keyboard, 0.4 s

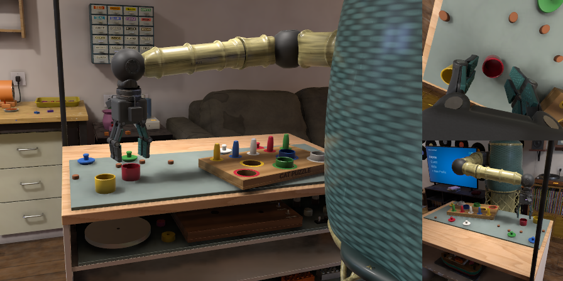R -211 297 1055, 0 100 0, 82 0 57, 66. Camera 380, 1 24 97, 100 -2 0

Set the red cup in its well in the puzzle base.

> d1 f4 w1
